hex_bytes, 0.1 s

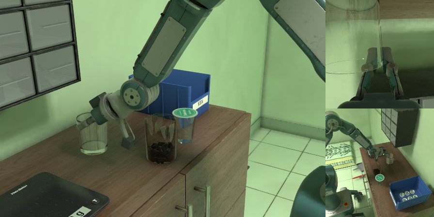R -209 385 849, -76 55 34, -42 -1 -91, 6. Camera 489, -1 38 93, 100 2 0

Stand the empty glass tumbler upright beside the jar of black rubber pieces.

8138237C47FA8077F0FFF
